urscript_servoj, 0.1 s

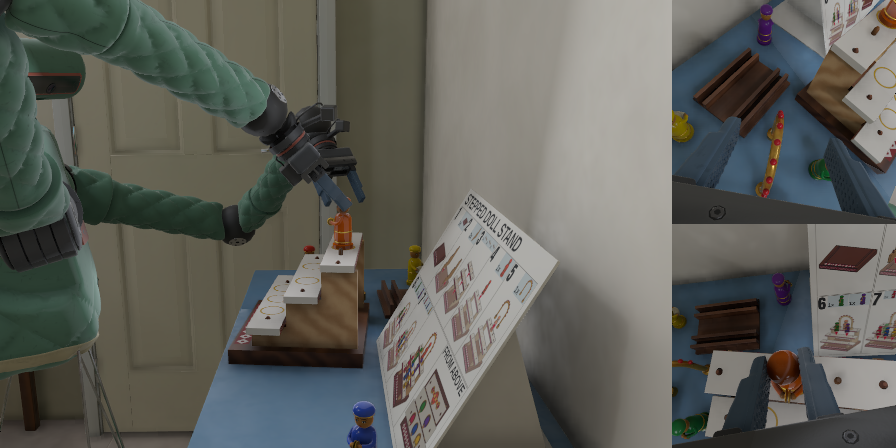R joints 12 131 -2 139 -94 48 73, 567 -423 255, 63 -14 -76, -23 -97 -1, 25. L joints 69 15 -48 109 -100 84 -2, 682 -173 210, 7 -71 -71, -100 -9 0, 72. Torso joints 452. Camera 119 -1446 468, 38 90 -22, 92 -39 -1
servoj([0.2157, 2.2896, -0.0263, 2.4298, -1.6484, 0.8375, 1.2818]) # right
rq_move(197) # right
servoj([1.1977, 0.2702, -0.8449, 1.9104, -1.7407, 1.4626, -0.0410]) # left
rq_move(87) # left
set_torso([0.452])

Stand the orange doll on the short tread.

servoj([0.2105, 2.2915, -0.0223, 2.4260, -1.6351, 0.8400, 1.2727]) # right
rq_move(153) # right
